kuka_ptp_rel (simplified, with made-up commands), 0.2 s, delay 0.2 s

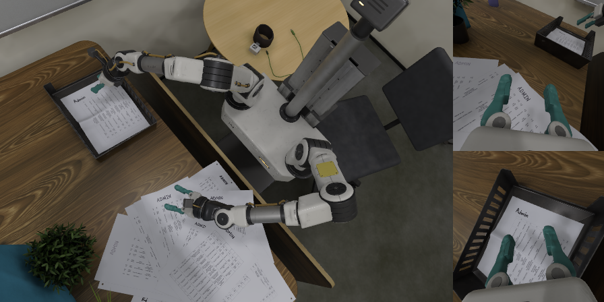R joints -8 41 -61 103 -105 -30 -39, 474 -516 105, 47 -41 -78, -77 -62 -14, 47. L joints 45 45 61 111 58 21 58, 523 -15 124, 39 -81 -45, -91 -41 -5, 53. Torso joints 492. Camera 639 105 1046, -36 -14 -92, -74 65 19

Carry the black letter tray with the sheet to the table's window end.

R: PTP_REL {A1 -1.54, A2 1.40, A3 -3.33, A4 1.77, A5 -1.07, A6 0.25, A7 7.38}
R: GRIP(43.8)
L: PTP_REL {A1 -6.30, A2 2.14, A3 0.03, A4 -2.03, A5 -0.44, A6 -2.05, A7 -0.22}
L: GRIP(49.2)
